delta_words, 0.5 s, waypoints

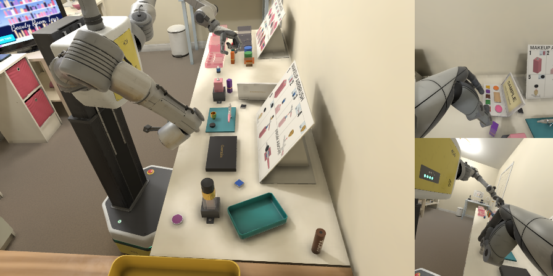R -187 624 870, -23 79 57, 31 -50 81, 0, tips 22 47 87, 19 50 134, 6 47 80, -11 43 72. L 61 578 1341, 7 82 -57, -99 0 -12, 16, tips 16 -28 122, 18 -73 123, 7 -47 80, -11 -44 71. Base. Camera 778, -7 64 77, 99 10 0

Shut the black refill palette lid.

R left 4 up 1 near 1 tipaway 0t501501500i500502500m500500500r500500501 L right 0 tipaway 0 open 1t500501500i500501500m500500500r500500499 B500500500
